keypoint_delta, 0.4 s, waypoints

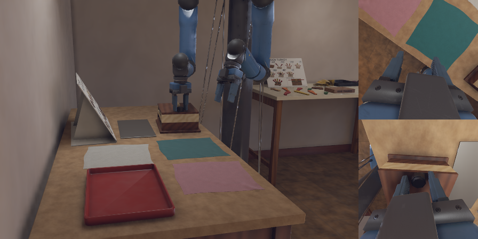R 8 340 1607, 0 100 0, -92 0 -39, 44. L 186 251 1371, -24 90 -37, -61 15 77, 64. Base. Camera 460, 0 24 97, 100 -1 0

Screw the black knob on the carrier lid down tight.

R499499501494501497507501502 L500500500 B500500500
